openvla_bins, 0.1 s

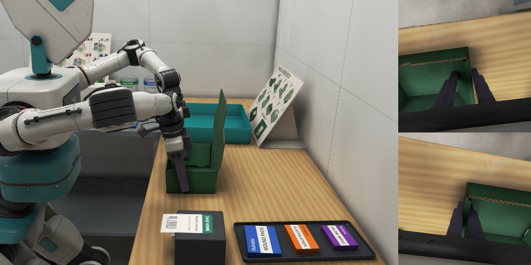R -42 160 1170, 18 93 32, -3 -32 95, 9. L -50 68 1359, 19 94 29, -3 -29 96, 35. Camera 564, 3 -94 -33

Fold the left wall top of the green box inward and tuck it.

128 128 128 128 128 128 0 128 129 128 129 128 128 70
